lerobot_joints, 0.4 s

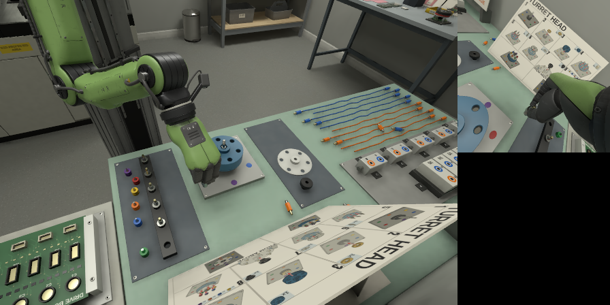R joints 12 16 106 -84 26, 532 -279 968, 0 0 -100, 91 -41 0, 0, tips 15 37 124, 16 58 125, 6 44 65, -11 42 58. Torso joints 830. Base. Camera 701 -514 1365, -30 60 -74, 87 49 5
{"j1.pos": 11.8, "j2.pos": 15.7, "j3.pos": 105.9, "j4.pos": -84.3, "j5.pos": 25.7, "grip.pos": 0, "thumb_x.pos": 15.0, "thumb_y.pos": 37.0, "thumb_z.pos": 124.3, "index_x.pos": 16.0, "index_y.pos": 58.0, "index_z.pos": 125.5, "middle_x.pos": 6.4, "middle_y.pos": 44.3, "middle_z.pos": 64.9, "ring_x.pos": -10.6, "ring_y.pos": 42.0, "ring_z.pos": 58.1, "t1.pos": 830.0, "forward.pos": 0.0, "left.pos": 0.0, "turn_left.pos": 0.0}

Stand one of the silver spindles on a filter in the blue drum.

{"j1.pos": 12.9, "j2.pos": 4.0, "j3.pos": 107.9, "j4.pos": -84.1, "j5.pos": 6.4, "grip.pos": 0, "thumb_x.pos": 15.1, "thumb_y.pos": 42.0, "thumb_z.pos": 123.1, "index_x.pos": 16.4, "index_y.pos": 53.6, "index_z.pos": 124.2, "middle_x.pos": 6.4, "middle_y.pos": 44.3, "middle_z.pos": 65.9, "ring_x.pos": -10.6, "ring_y.pos": 42.0, "ring_z.pos": 59.1, "t1.pos": 830.1, "forward.pos": 0.0, "left.pos": 0.0, "turn_left.pos": 0.0}
